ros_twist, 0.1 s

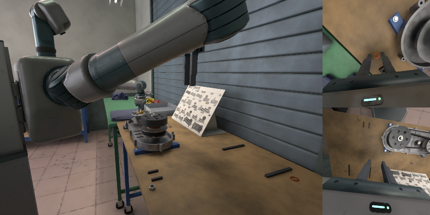R 489 -353 1142, 0 0 -100, 40 92 0, 40. L 641 198 832, 0 0 -100, -80 -60 0, 38. Base. Camera -73 -775 1188, 67 71 -21, 73 -69 -1

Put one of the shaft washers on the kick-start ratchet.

right_twist: {linear: {x: 0.000, y: 0.000, z: 0.000}, angular: {x: 0.00, y: 0.00, z: 0.00}}
right_gripper: {position: 0.040}
left_twist: {linear: {x: 0.000, y: 0.000, z: 0.000}, angular: {x: -0.02, y: 0.01, z: 0.00}}
left_gripper: {position: 0.000}
cmd_vel: {linear: {x: 0.000, y: 0.000}, angular: {z: 0.00}}
